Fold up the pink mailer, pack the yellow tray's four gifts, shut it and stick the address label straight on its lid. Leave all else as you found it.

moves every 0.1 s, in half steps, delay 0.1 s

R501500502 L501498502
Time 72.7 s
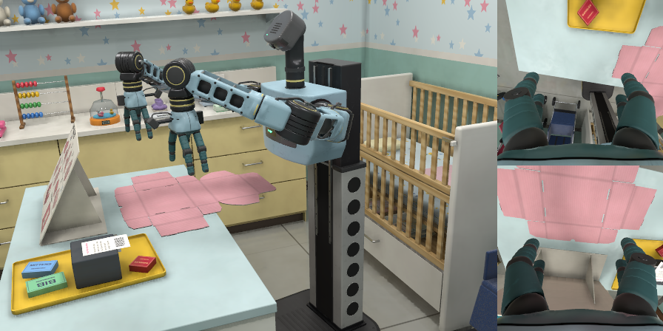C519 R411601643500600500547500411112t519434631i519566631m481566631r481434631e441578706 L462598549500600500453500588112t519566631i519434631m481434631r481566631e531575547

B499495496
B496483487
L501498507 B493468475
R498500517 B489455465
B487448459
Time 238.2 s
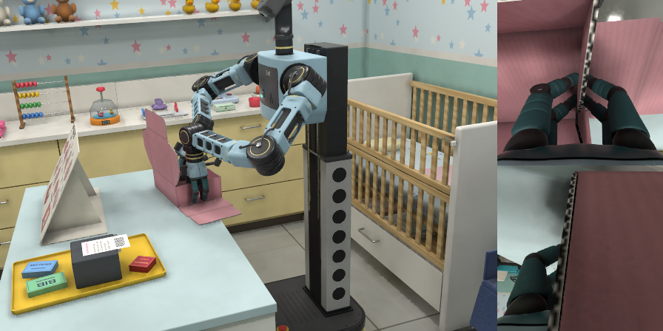C519 R426659694446581477546505412006t518490627i519511626m481513628r481489628e454594780 L454662644500600499540499408000t518505630i519493630m481494630r481506630e511612595

R501522494495492509500r500515493e501502502
R498524494495494509500e495494496
Re494492495
R495524494r500517492
hold
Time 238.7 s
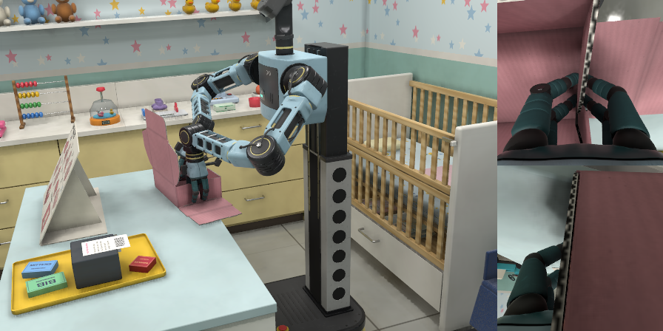C519 R426659694445580475548506412005t518489627i519511626m481513628r481489628e453592780 L454662644500600499540499408000t518505630i519493630m481494630r481506630e511612595

R496524495493496508500
Rr500518491
Rt500504498
hold
Rr500519491
Rr500519490
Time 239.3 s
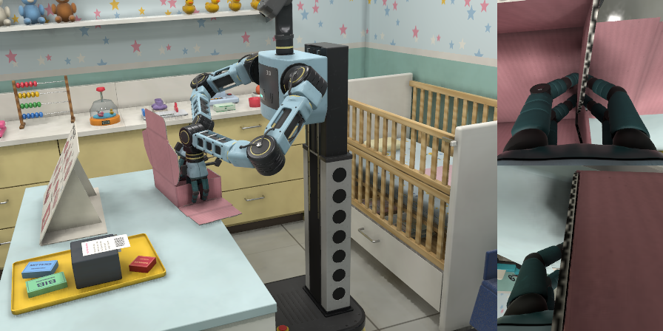C519 R426659694445580475548506412005t518490626i519511626m481513628r481489628e453591780 L454662644500600499540499408000t518505630i519493630m481494630r481506630e511612595

Rr500520490
R497522492495496509500t500492504i500509505m500501502r500499501
R497522492497496510500t500491505i500510506m500501503r500495503
R497522492501496512500t500492504m500500502r500495502
R496522495503498513500i500505502m500498501e497512487
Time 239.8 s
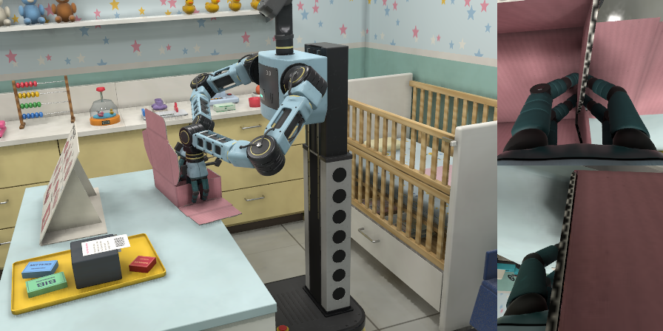C519 R426659693445580475548506413016t518484630i519516629m481514630r481485630e453592779 L454662644500600499540499408000t518505630i519493630m481494630r481506630e511612595

Rm500496500r500499500e496510485
R494522499501500512500m500496500
Rm500495500r500501500
Rm500496500r500501500
Rm500496500
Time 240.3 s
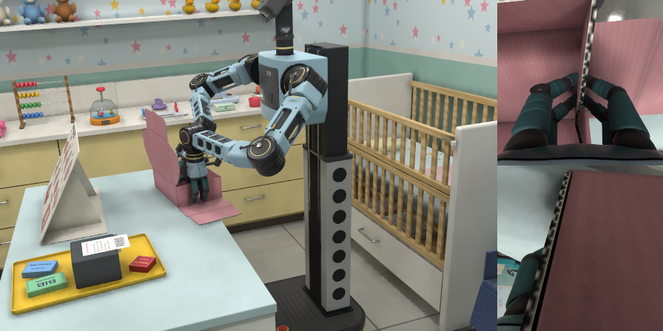C519 R426659693442578476549510414017t518480631i519513628m481510631r481480631e452592778 L454662644500600500540500408000t518505630i519493630m481494630r481506630e511612595

R492520503500500503500t500501500i500506503m500499500r500502499
Rt500512496i500490498m500484492r500520493
Rt500523489i500475488m500470479r500535481
R492518503t500525487i500470483m500468474r500540476
R497512500t500515492i500485492m500480485r500529484
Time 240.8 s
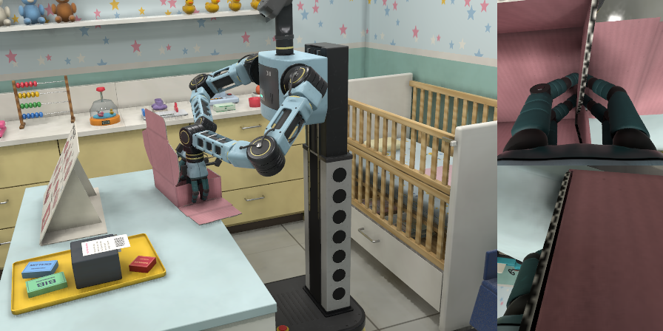C519 R426660693442578477549510413005t518485629i519506625m481502629r481482631e452592777 L454662644500600500540500408000t518505630i519493630m481494630r481506630e511612595

R499504498497498502500t500500499i500505502m500504498r500509496
R500492497t500489502i500520506m500523503r500493501
R499482498496498501500t500487502i500523506m500526503r500490501e508504514
R497476500499500488500t500488502i500523505r500490501e508500517
R495476504503502475500t500496501i500513502m500510501r500494500
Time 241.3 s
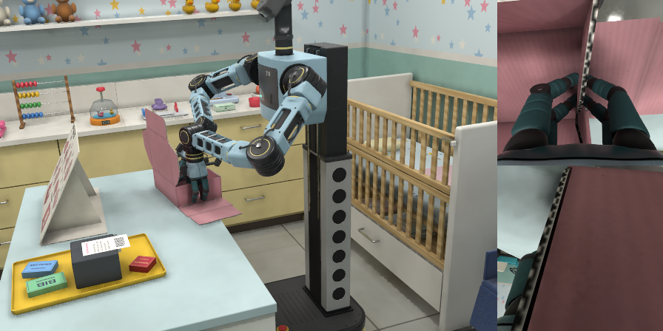C519 R426659692441577477548511413025t518477631i519518630m481518630r481478631e451592777 L454662644500600500540499408000t518505630i519493630m481494630r481506630e511612595

R492478503506502462500i500503500m500503500r500498500
R492480503508504455500t500501500i500498500r500501500
R494482502510504454500
R497482502513504455500
R498482501517502457500
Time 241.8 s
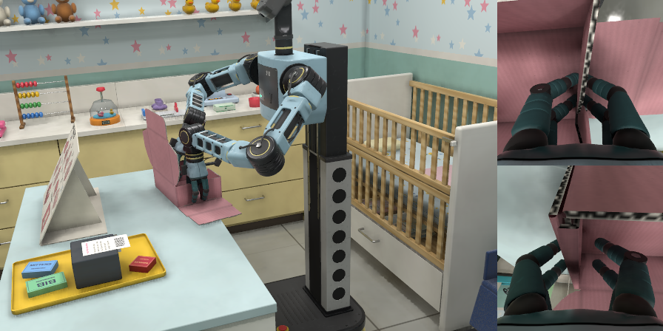C519 R426654693460590481548503412039t518473631i519528631m481527631r481473631e451589778 L454662644500600500540499408000t518505630i519493630m481494630r481506630e511612595

R501482502520500457500
R503484500519500460500
R503486500515500468500
R503492500511500479500
hold
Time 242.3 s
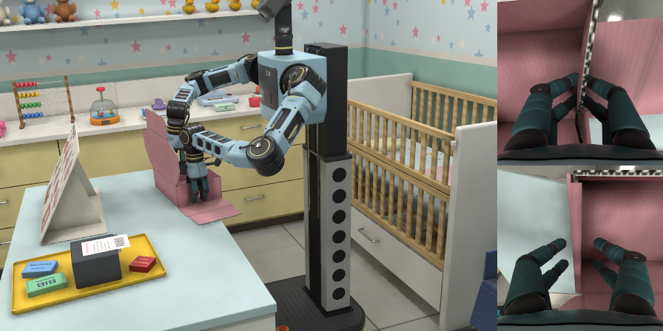C519 R426651694486599492547500412038t518473631i519527631m481527631r481473631e448586772 L454662644500600500540500408000t518505630i519493630m481494630r481506630e511612595

hold
hold
hold
R497480502 L502522503
R498460501e495476504 L501518502
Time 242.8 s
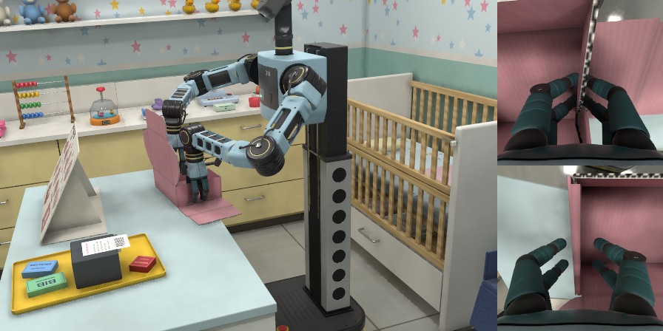C519 R427650694491599495547500412038t518473631i519527631m481527631r481473631e447586770 L454662644500600500540500408000t518505630i519493630m481494630r481506630e511612595

R506438498502504499500 L501518502500506500500
R520434487502508496500 L501518502500510500500
R544448466505518491500 L501518502500512500500
R565470447506524488500 L503518500501514502500
R572486439506526485500 L503518500501516502500
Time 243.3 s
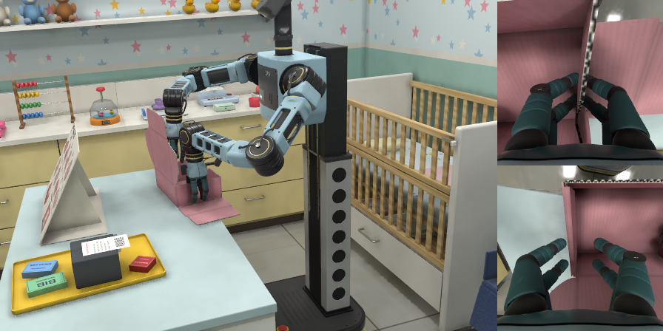C519 R431640691493600497542500409038t518473631i519527631m481527631r481473631e445582769 L454662645500600499536499407000t518505630i519493630m481494630r481506630e511612595

R564494445506524488500 L502518499500518500500
R545498463 L502518499500518500500
L502518499500518500500
R509502493500502497500 L502518499500516500500
L502518499500514500500
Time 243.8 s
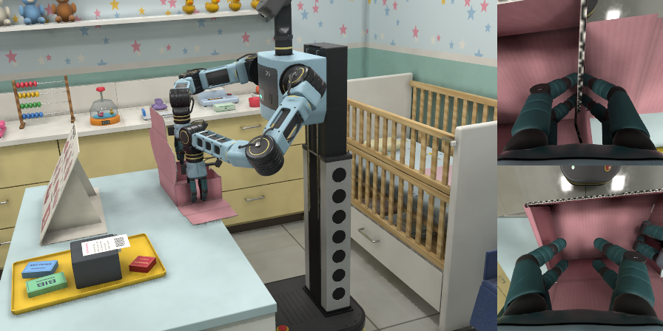C519 R441638683499600500531501405038t518473631i519527631m481527631r481473631e443583759 L454662645500600500527500404000t518505630i519493630m481493630r481506630e511611594

hold
hold
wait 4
R500500497
hold
R502500496
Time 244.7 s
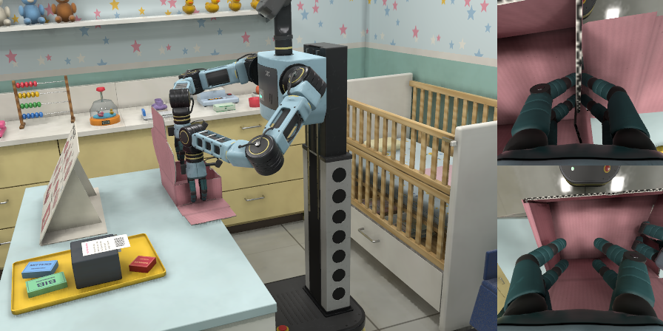C519 R441638683500600500531500405038t518473631i519527631m481527631r481473631e443583758 L454662645500600500523500403000t518505630i519493630m481493630r481506630e511611594

R500500497
hold
hold
R496520485500496500500 L503508500t500478487i500532478m500531479r500468478
R495542474500490500500 L503500500t500492496i500512494m500512494r500488494
R495566474500490500500 L501498502t500501500i500499500m500499500r500501500
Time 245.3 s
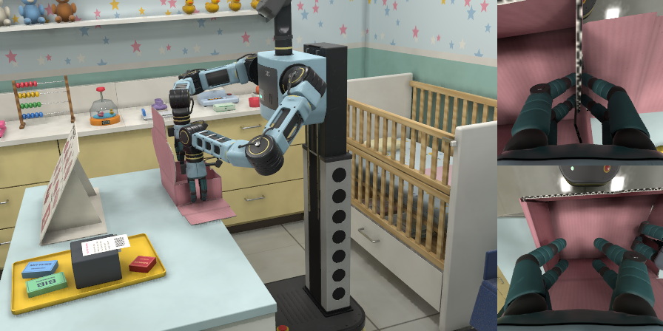C519 R440641681500600500532500405038t518473631i519527631m481527631r481473631e443584756 L454662645500600500523500403000t518505630i519492630m481493630r481506630e511611594

R498582481500492500500 Lt500503500i500497500m500497500r500503500
R501590492 Lt500505500i500495500m500495500r500505500
R502590499 L504496502t500518500i500483500m500483500r500517500
R503576500 L508478497498494501500t500529500i500472500m500471500r500532499
R503560500 L510454490500486500500i500477500m500477500r500525500
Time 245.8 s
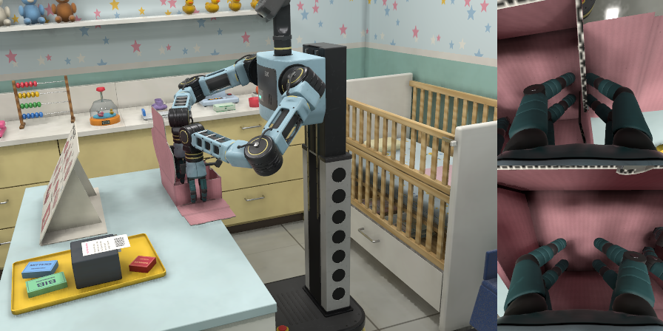C519 R440656678501600501536500407038t518473631i519527631m481527631r481473631e444590753 L454661645500600500522500402021t518519631i519481631m481482631r481518631e511611594

R503542500 L514426482500482500500t500513500i500487500r500514500
R501530502 L516406475500484500500i500495500m500495500
R502518503 L527394469504502502500
R502518503 L535394463508520507500
L547418456521530517500
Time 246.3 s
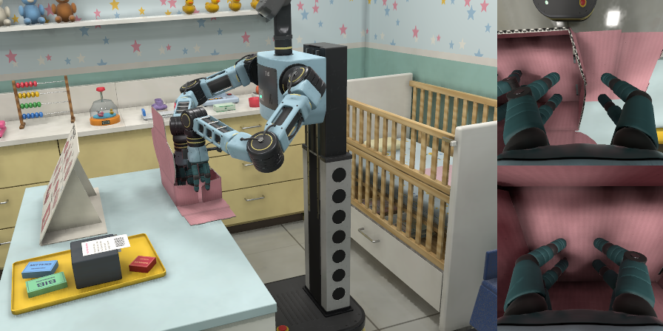C519 R440662678500600500536500407038t518473631i519527631m481527631r481473631e445593753 L458643640498600502527502404058t518537631i519463631m481463631r481537631e513605588

L560448451534530527500
L568472447544530534500
Ri500499500 L572482446548528536500
Rt500501500 L574484448549528538500
Ri500500501m500500501 L573486451552528538500
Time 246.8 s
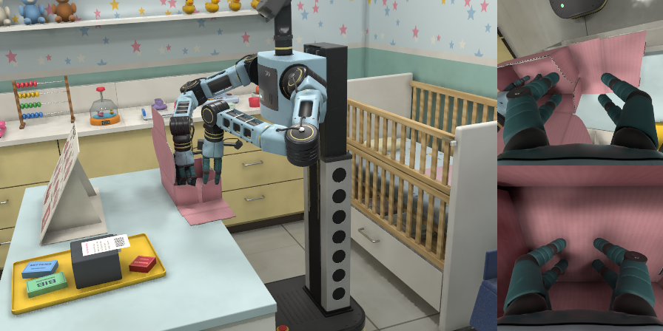C519 R440662678500600501536501407038t518473631i519527631m481527630r481473631e445593753 L469636631482594528506529405058t518537631i519463631m481463631r481537631e536598575

Ri500499501m500499501r500502500 L573486454552528538500
Rt500505499i500493499m500493499r500508498 L567488453552524541500
Rt500510498i500487497m500487497r500515497 L562502449554510537500
Rt500511498i500484496m500485496r500516496 L555522447555494531500
Ri500488497m500489497r500509497 L552548452556478520500
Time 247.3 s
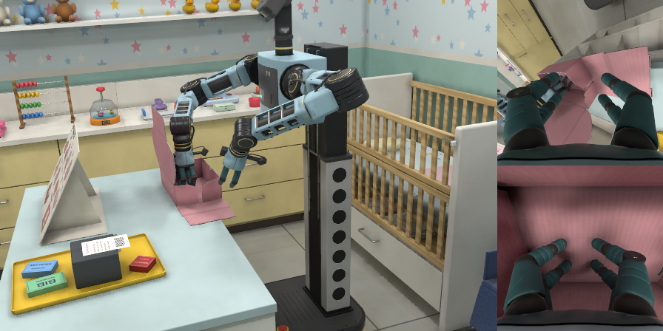C519 R440662678500600501536501407025t518476629i519517629m481518629r481484629e445593753 L484635623468568566479563425058t518537631i519463631m481463631r481537631e566559572

Rt500504500i500499500m500498500r500499500 L550566464557468511500
Rt500495502i500513503m500513503r500486503 L552578475556464504500
Rt500494503 L552582480557462501500
Rt500494503i500512503m500513503 L551582484557462499500
Rt500495502i500510503m500511503r500493502 L550582486557462499500
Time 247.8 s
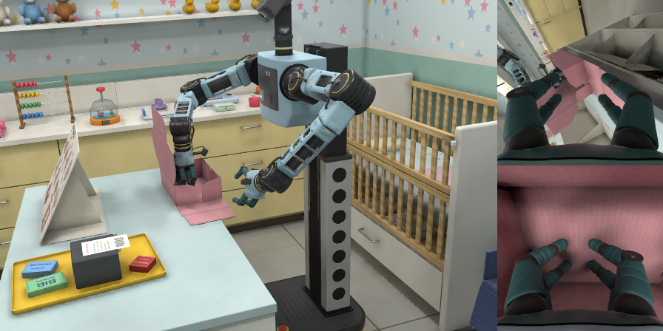C519 R440662678500600501536501407029t518475630i519521629m481521629r481477630e445593752 L493647617451539577489586449058t518537631i519463631m481463631r481537631e568564572

Ri500509503m500510503r500495502 L549582488557462499500
Ri500510502m500510502 L549584488556462500500
Rt501495502i500510502m500510502r500496501 L547586489556462500500
Ri500511502m500510502r500495501 L539590495553464500500
Ri500510502m500509502 L509594508539474498500
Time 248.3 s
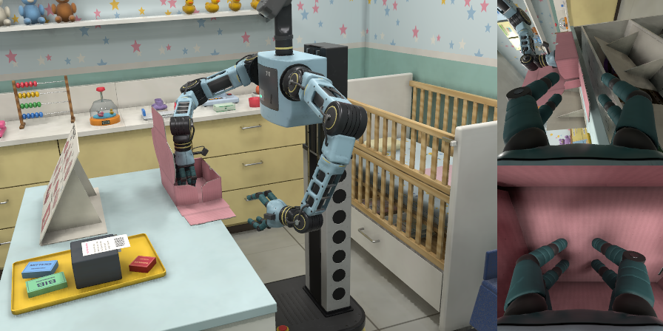C519 R440662678500600501536501407035t519474631i519525631m481526631r481473631e445593752 L503665614430507571499599489058t518537631i519463631m481463631r481537631e562587572

L480594523524484499500
L460584531e459594535
Rt500494501 L458570530
Ri500508501 L468544520499498498500
Rr500498500 L481524512
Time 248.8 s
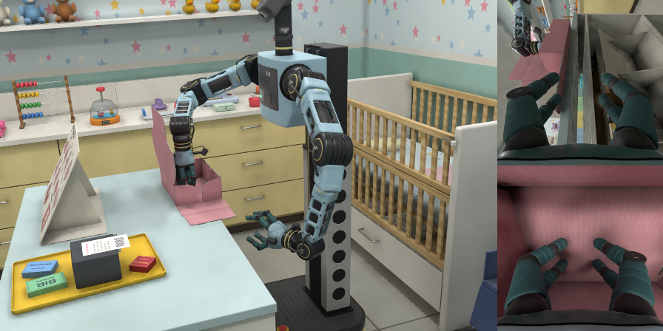C519 R440662678500600500536500407036t519475631i519527631m481527631r481472631e445593753 L498680618425499566499600501058t518537631i519463631m481463631r481537631e555606579

Rt500493501r500499500
R501518504500500500500
hold
Rt500493501r500500501
Rm500507501
Rt500492501
Ri500506501r500500501 L497500502
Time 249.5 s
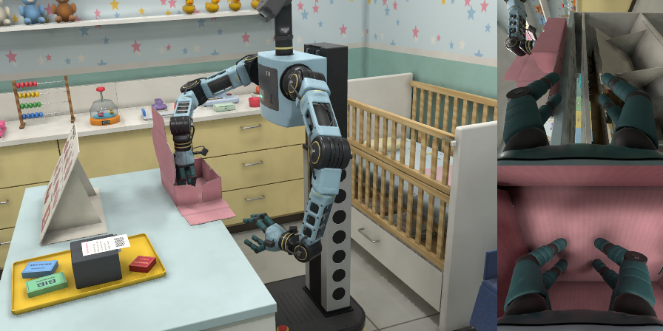C519 R440662678500600500536500407039t519473631i519528631m481527631r481472631e445593753 L497681619425500566500600500058t518537631i519463631m481463631r481537631e555607579

Rm500506501
Rt500496501r500501500
Ri500505501m500505501
Rt500497501
Rm500504501
Rt500498501i500504502
L493500501
Rt500499501i500503502m500503501 L480498498
Rr500502500 L465498497
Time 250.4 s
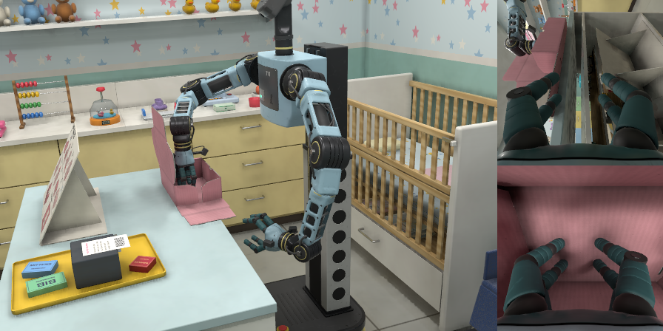C519 R440662678500600500536500407041t519471631i519528631m481528631r481472631e445593753 L497681619425500566500600500058t518537631i519463631m481463631r481537631e554607579

Ri500503501 L451496495
Rt500501500m500502501 L447490493
L447478493
Ri500502501m500501501 L459460493500506500500
R502518503t500502500 L475436497500516500500
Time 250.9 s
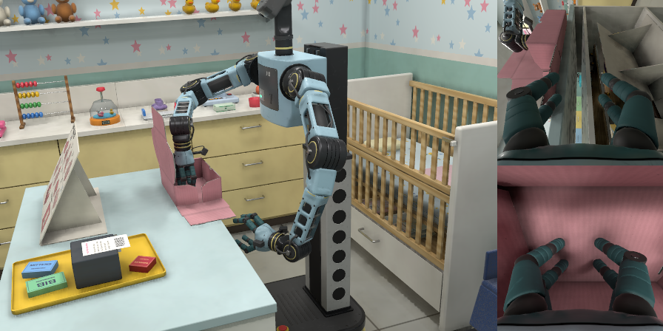C519 R440662678500600500536500407041t519471631i519528632m481528632r481473631e445593753 L488680618425500566500600500058t518537631i519463631m481463631r481537631e552607579

L488420497500528500500
Rt500503500 L492414503500538500500
Ri500501500m500500501 L493416508500544500500
Rt500504500m500499500 L491420515500548500500
L488424520500550500500
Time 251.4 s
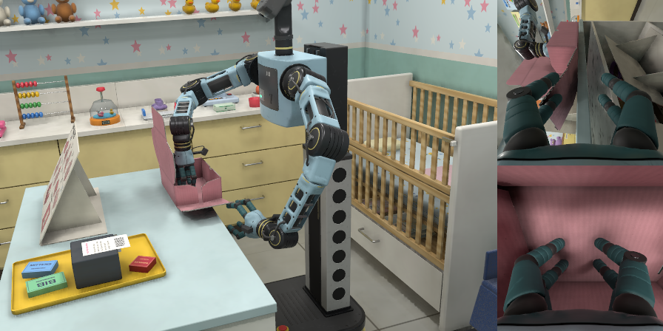C519 R440662678500600500536500407041t519471631i519528631m481528632r481473631e445593753 L485664618440501580500600499058t518537631i519463631m481465631r481537631e552595573

Rt500505500i500500501 L482428526500550500500
L474432535500548500500m500496500
Rm500498500 L463434541500544500500
Rt500506499i500499500r500501499 L447438546500532500500m500495500
L431442551e456496499
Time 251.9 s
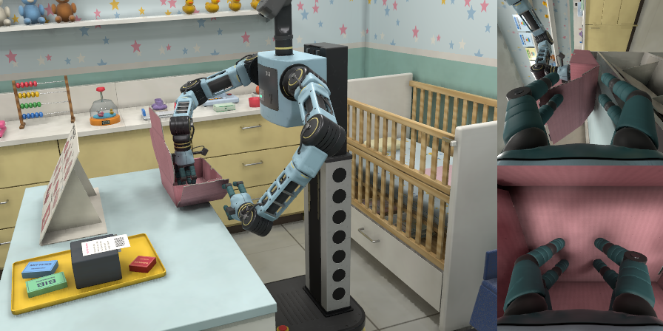C519 R440662678500600500536500407041t519471632i519528631m481528631r481474631e445593753 L482652623466501594500600499058t518537631i519463631m481465631r481537631e548592571

Rt500507499m500497500 L423452554501504502500m500496501
Rr500499500 L421466558501494502500
L429482558503490500500
Ri500499501m500497500 L437500556503486500500m500499500
L450508549497486500500
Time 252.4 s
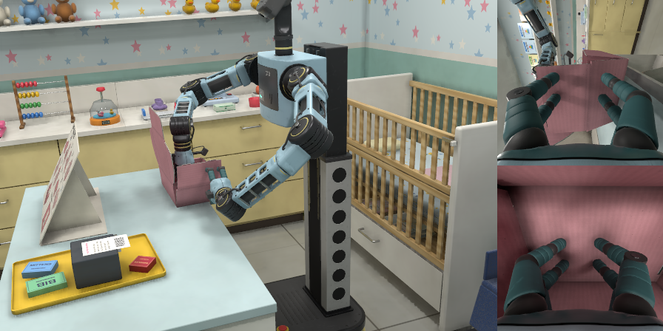C519 R440662678500600500536500407038t519473631i519528631m481528631r481474631e445593753 L468643634471499596500600500058t518537631i519463631m481460632r481537631e540593572

L463506541486488495500m500501500
L475500532474492490500m500502500
Ri500498500m500496500 L485494527463496485500
L490492523457498483500m500502500
L490492523454500483500m500502499
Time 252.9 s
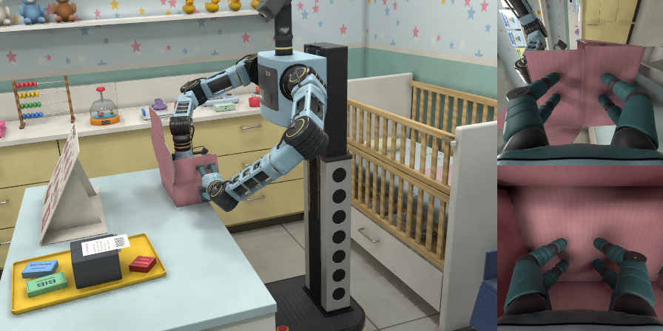C519 R440662677500600500536500407036t519474631i519526631m481527631r481474631e445593753 L461644641465514593505599487058t518537631i519463631m481461631r481537631e539590571

Ri500499501 L490492523454500483500m500502499
L492494522455500482500
L492496522455500482500
Rt500503500 L490498520454500483500t500499500
L490502520454500483500i500499500m500500501r500499500
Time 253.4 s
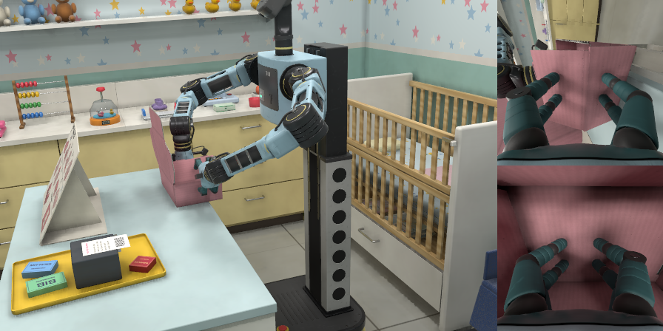C519 R440662678500600500536500407036t519474631i519526631m481527631r481474631e445593753 L460643644469543585516590460058t518538631i519463631m481463630r481538631e537583570

L490504520454500483500m500499501r500498500
L492508519454500483500t500498500
Ri500500501 L492512519452500481500
L493516518455500484500e426442525
Rt500502500e500500497 L494518515461500485500e436458525
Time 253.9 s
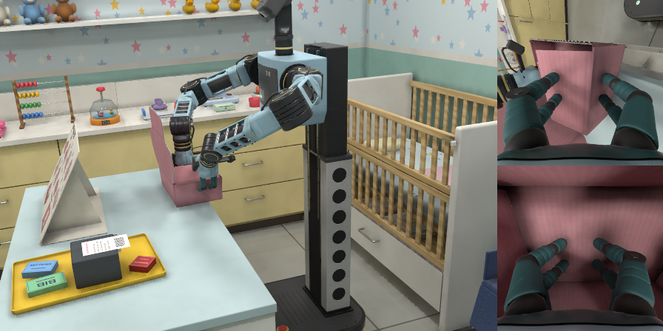C519 R440662678500600500536500407036t519474631i519526631m481526631r481474631e445593753 L459645647475570567525572435059t518537631i519463631m481463631r481538631e527571571

L494516512470500488500e452480520
Lt501498500r500498500
L496508505490500497500
Rt499502501 Li500500501r500497501
Rt499501501
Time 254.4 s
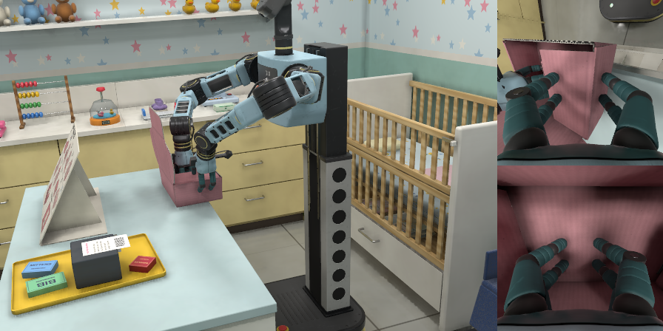C519 R440662678500600500536499407036t519474631i519526631m481527631r481474631e445592753 L458647648480583553529556423058t519537631i519463631m481463631r481538631e518565574

hold
L498506504496500498500t499494500i500508499m500508499r500491499
Rm500498500 L498510507484500492500i500510499m500510499r500490499
Ri500501500 L495514509466500486500m500509499
Rm500499500 L493518511452500481500t500495499i500505499m500505499r500492499
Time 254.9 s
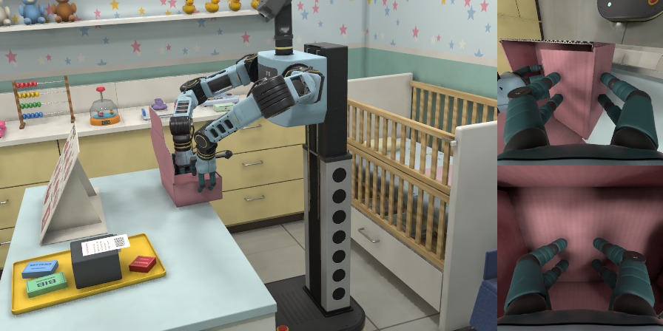C519 R440662678500600500536500407036t518474631i519526631m481526631r481474631e445592753 L458647648482585549530552420051t519535631i519467631m481468631r481535631e514563576

Rt500501500 L492520509447500480500m500502500
L492522506451500482500
Rt501500500 L491522502458498485500
L493520501465498487500
Rt500499500m500499500 L493520498469500489500i500500501m500501500
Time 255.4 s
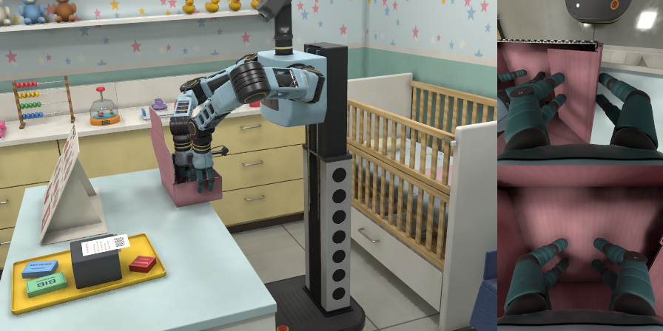C519 R440662678500600500536500407036t518475631i519527631m481526631r481474631e445592752 L457651649493598520535521409045t519532630i519471630m481470630r481532630e500556588

Rt500499501 L496518495475500491500
Rt500498501 L498518494479500493500r500497500
Rr500499501 L498516491485500494500i500502500m500502500
Ri500500501m500499501 L498516491485500494500t500494500i500508499m500508499r500493499
L497514490r500493499
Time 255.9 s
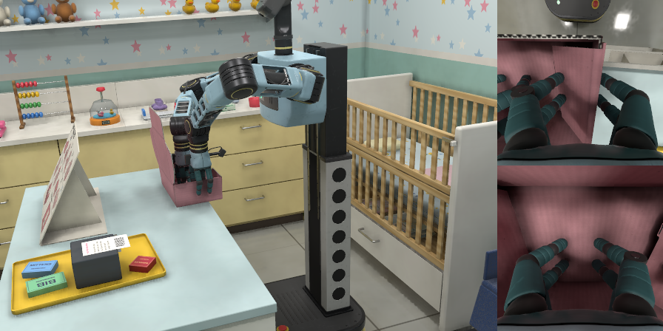C519 R440662678500600500536500407036t518475631i519527631m481526631r481474631e445592752 L457654648498600505535505407044t519530630i519470631m481471630r481529630e494555594

Rt500497501 L497512490492500496500t500494500i500508499m500508499r500493499
L499510488t500496500i500507499m500507499r500494499
L499510488496500498500t500496500i500507499m500507499r500494499
Rt500496501 L500510487t500496500i500507499m500507499r500494500
L500508487t500495499i500508498m500508498r500494499
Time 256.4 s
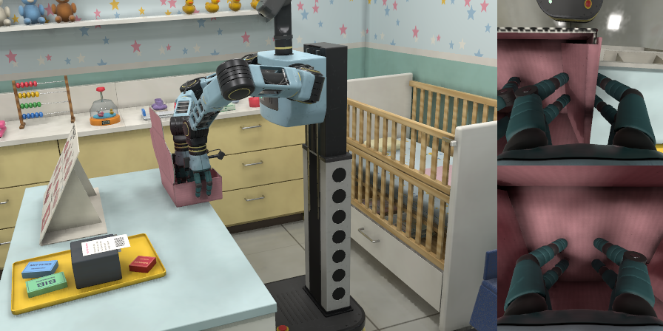C519 R440662678500600500536500407036t518475631i519527631m481526631r481474631e445592753 L457656646500600501535501406029t519522630i519477630m481477630r481521629e493556596

Rm500500501 L500506490t500495499i500509498m500509498r500493499
Rm500501500r500498500 Lt500495499i500510497m500510498r500493498
Rr500498501 L499504493t500496499i500511497m500511497r500492498
Rt501495502 Lt500496499i500512497m500512497r500491498
R500500500500500500500 L500500500500500500500t500495499i500513496m500513496r500490497
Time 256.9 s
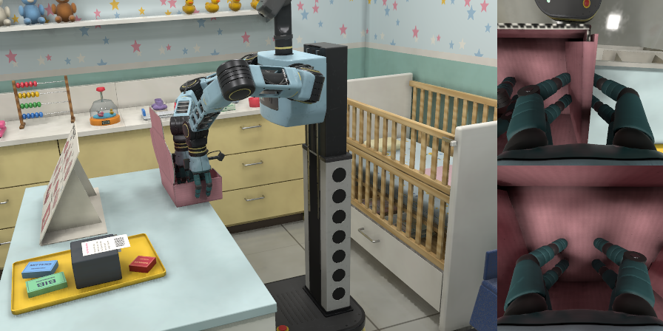C519 R440662678500600500536500407036t518475631i519527631m481526631r481474631e445592753 L457657645500600500535500406020t519517629i519480630m481480630r481516629e493556595

Lt500495498i500515495m500515495r500489496
Rt500494501 Lt500494498i500516495m500516495r500488495
Rr500498500 Lt500493497i500516494m500516494r500486494
R501502502t500495500i500500499 Lt500492497i500517494m500517494r500485494
R501504502 Lt500491497i500518493m500518493r500484493
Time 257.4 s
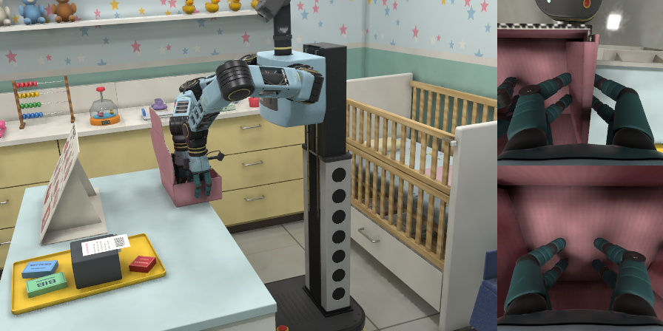C519 R440662677500600500536500407039t519472632i519527632m481527631r481472632e445592752 L456657645500600501535500406019t519516629i519481630m481481630r481516630e493556595

R501508502t500497500r500501500 L503500498t500490496i500519492m500519492r500482492
R501512502t500498500 L502498496i500520492m500520492
R501516502t500499500r500501499 L504498495t500489496i500521491m500521491r500480491
R501518502 L504496495497498500500t500489495i500522490m500522490r500479490
Rt500499501r500501500 L504496495t500488495i500521490m500522490r500479489
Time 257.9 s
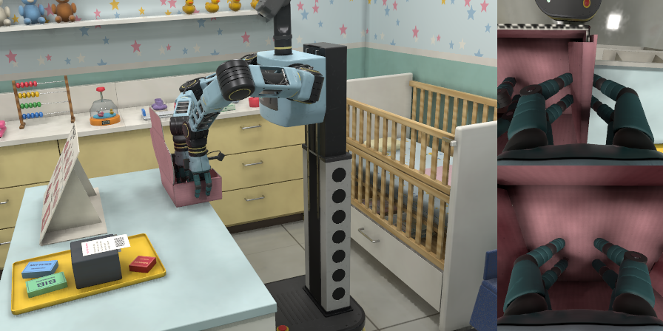C519 R440662677500600500536500407040t519471631i519527631m481527631r481472631e445592752 L457657644500600500535500406014t519515629i519484629m481484629r481514629e494556595

Rt500500501r500502500 L502494496t500489495i500519491r500479489
Ri500500501 Lt500487495i500517492m500518492r500477488
Rt499501501 Lt500486495i500518492m500519491r500476487
Rt499502501 Lt500486494i500520490m500521489r500476486
Lt500486493i500521489m500522488r500475485
Lt500485492i500523487m500524486r500474483
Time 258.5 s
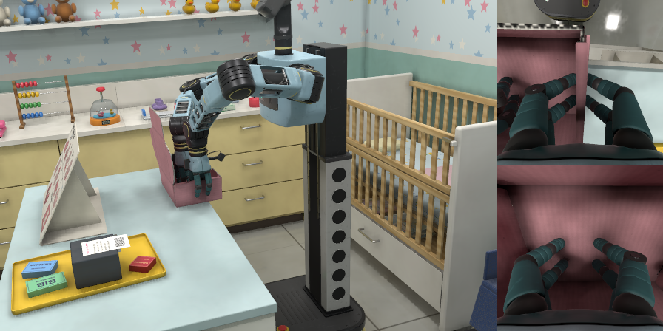C519 R440662677500600500536500407039t519471631i519527631m481527631r481474631e445592752 L457656643500600499536499407003t519510628i519491628m481490628r481510628e494556595

Rt499503500 Lr500473483
Lt500484491i500524485m500525485r500472481
Rr500499500 Lt500486493i500522488m500522488r500475485
Rt499504500 L500500500t500494498i500509496m500510496r500489495
L502506499t500501500i500499500m500499500r500501500e502512493
L502510499t500502500i500498500m500498500r500502500e503522490
Rt499505501 L502516499e501526492
L502518499e501528492
